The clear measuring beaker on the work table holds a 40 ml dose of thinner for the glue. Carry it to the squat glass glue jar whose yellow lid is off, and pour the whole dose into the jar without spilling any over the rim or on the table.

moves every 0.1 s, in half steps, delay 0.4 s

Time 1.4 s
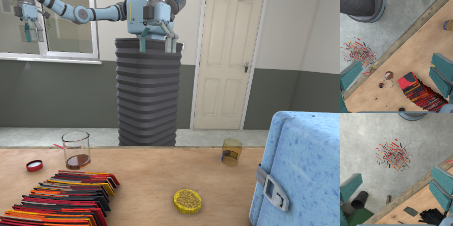C518 R341490469500600500577500437120e377452513 L488496410500600500577500437120e520396439

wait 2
L501498496499502502500
L505498491496504505500
L509496484494506506500
L511496478491508510500
L513496473490512512500
L514496469487514515500
L517496466483516516500
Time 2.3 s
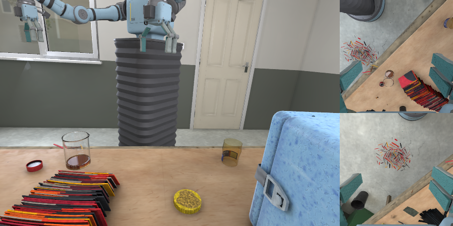C518 R341490469500600500577500437120e377451513 L489496409498600499576501435120e522397439

L516498461479518519500
L515502459477520520500
L511508457473520521500
L504512455469520520500
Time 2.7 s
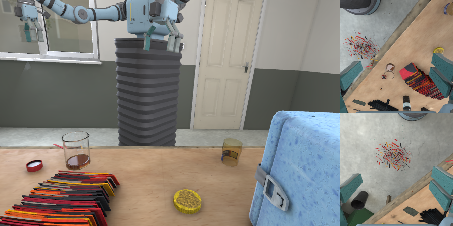C518 R341490469500600500577500437120e377451513 L492495403488599492570503429120e531401441

L495514455464520520500
L484518457462522520500e545624529
L469522457460520521500
L454522459457520518500
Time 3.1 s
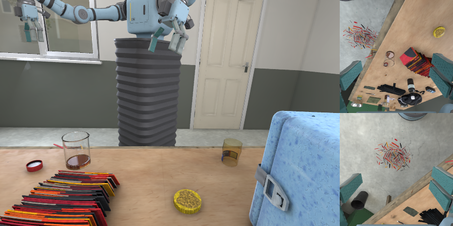C518 R341490469500600500577500437120e377451513 L494496394471593478559499419120e548414445

L435518461455518517500
L415516463453516517500
L399508468453514515500
L379496473452512514500
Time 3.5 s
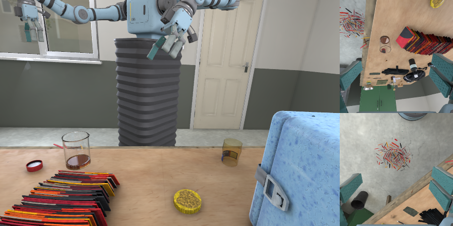C518 R341490469500600500577500437120e377451513 L489500385453578459545482413120e557446452

L362482480452510512500
L347466488453508508500
L342456495452508500500
L353460494448506480500
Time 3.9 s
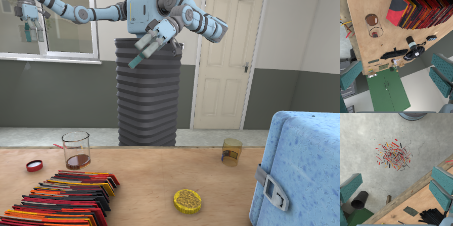C518 R341490469500600500577500437120e377452513 L473502378441560446539462416120e548469455

R499500502 L382480490446504452500
L419504490450502426500
L455522490454500406500
L485530493465500399500
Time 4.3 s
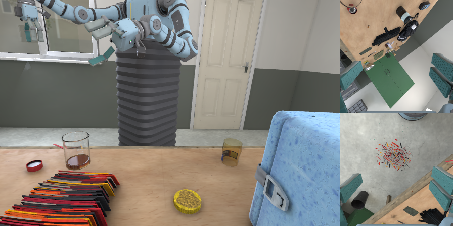C518 R341490469500600500577500437120e377452513 L442496375436539434534436431120e519490458

L501526498473500393500
L506514506478500397500
L510500514483500400500
L509488519487502408500
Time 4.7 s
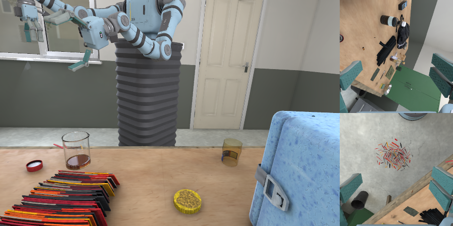C518 R341490469500600500577500437120e377452513 L427498373460545420480411459120e485493463

L507478523490502417500
L507470525494500425500
L506466523495500436500
L504466522496500444500
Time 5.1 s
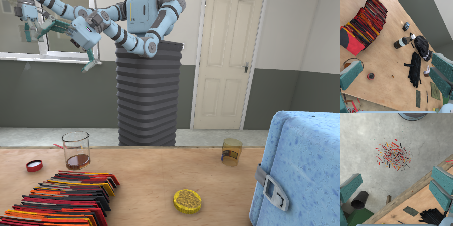C518 R341490469500600500577500437120e377452513 L428499375493551414425441471120e469488468

L502470520497498455500
L501472517497498463500
L500478513498498474500
L501486509498500485500
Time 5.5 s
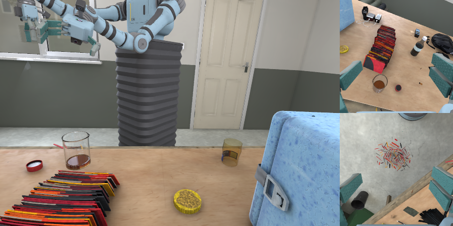C518 R341490469500600500577500437120e377452513 L429493380515546412406480473120e460484472

L501494504500500494500
hold
hold
hold
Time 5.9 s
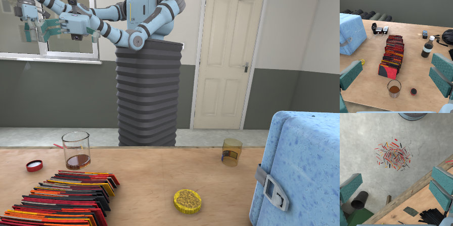C518 R341490469500600500577500437120e377452513 L429489383524541412404499473120e456481473

R500502500 L500502500
R500510500e500510500 L500508500e500510500
R500518500e500520500 L502518501e500520500
R502530501e500532500 L502530501e500532500
R500534500e500538500 L501536498e500538500
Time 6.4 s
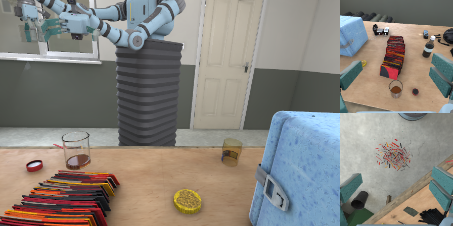C518 R341490469500600500577500437120e377452513 L429489383525541412404500473120e456481473

R500544500e500544500 L500544500e500544500
R500550500e500548500 L500550500e500546500
R500552500e500548500 L500550500e500546500
R500550500e500548500 L500550500e500546500
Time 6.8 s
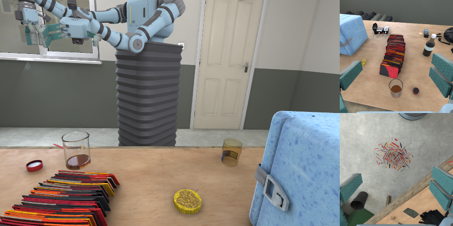C518 R341495469500600500577500437120e377455513 L429493383525541412404500473120e456485473

R500544500e500546500 L500546500e500546500
R502542501e500544500 L500542500e500544500
R502542501e500544500 L500542500e500542500
R500540500e500542500 L500540500e500542500
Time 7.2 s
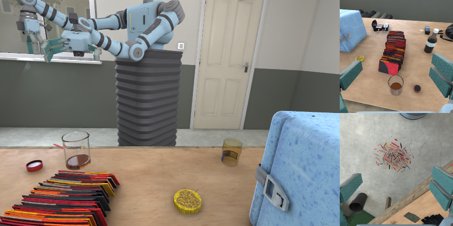C518 R341505469500600500577500437120e377465514 L429504383525541412404500473120e457494473

R499544502e500544500 L500544500e500544500
R499542502e500544500 L500540500e500542500
R500542500e500542500 L500540500e500542500
R500542500e500542500 L501542503e500542500
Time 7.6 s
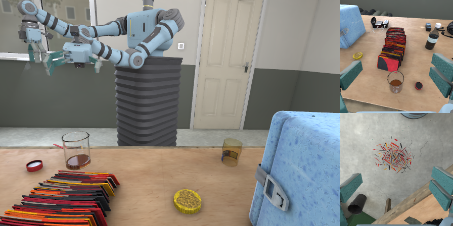C518 R341515469500600500577500437120e377474514 L429513383525541412404500473120e457503473

R502542501e500542500 L501544503e500542500
R502540501e500542500 L500540500e500540500
R500538500e500540500 L500538500e498540499
R500540500e500542500 L500540500e500544500
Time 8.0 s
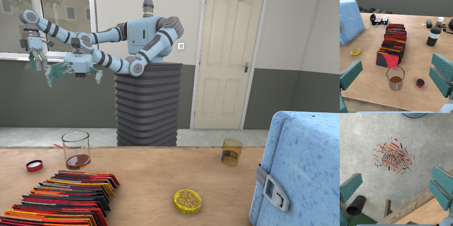C518 R341523469500600500577500437120e377483514 L429522382525541412404500473120e457512473

R500542500e500542500 L500542500e500544500
R500544500e500544500 L500544500e500542500
R500542500e500544500 L502542501e500542500
R500540500e500542500 L500540500e500542500
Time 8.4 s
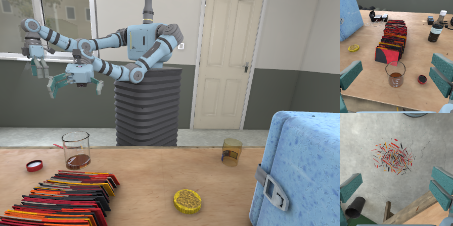C518 R341532469500600500577500437120e377491514 L429530383525541412404500473120e457521474

R500544500e500544500 L500544500e500544500
R502546501e500546500 L500546500e500546500
R500542500e500544500 L500544500e500544500
R500544500e500544500 L500544500e500544500
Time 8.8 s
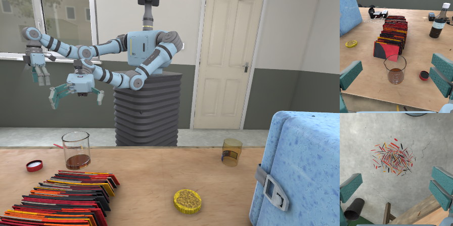C518 R341541469500600500577500437120e377500514 L429539383525541412404500473120e457530474

R500542500e500544500 L500542500e500544500
R500542500e500546500 L502542501e500544500
R500540500e500542500 L502540501e500544500
R500534500e498538499 L500534500e498540499
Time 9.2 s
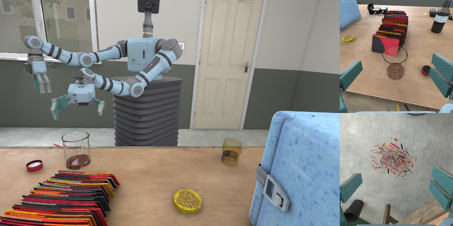C518 R341551469500600500577500437120e377512514 L429549383525541412404500473120e457541473

R502526501e498532499 L500526500e496532499
R500514500e500520500 L500514500e498520499
R500506500
hold
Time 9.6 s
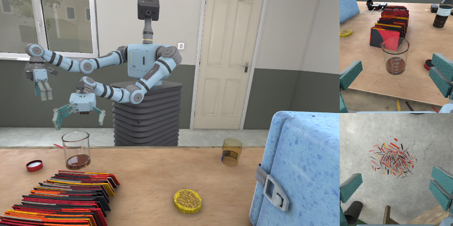C518 R341559469500600500577500437120e377518513 L429557383525541412404500473120e457548473

L501502503
hold
L500502500
L501502498
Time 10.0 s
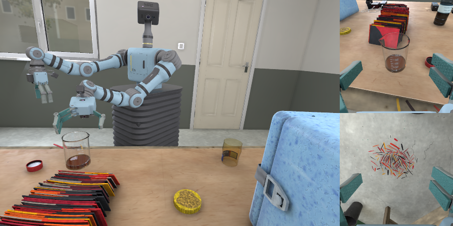C518 R341561469500600500577500437120e377523513 L429559382525541412404500473120e456553473

L504504493
L507510483
L513518466
L517526453500500500500
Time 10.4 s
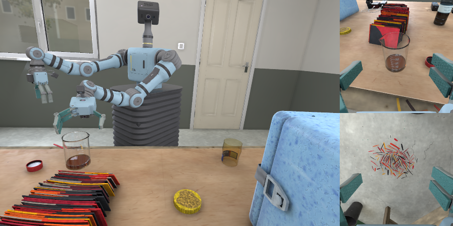C518 R341561469500600500577500437120e377522513 L429559383525541412404500473120e456553473

L520528443
L518528443500500500475
L515526450
L513520460
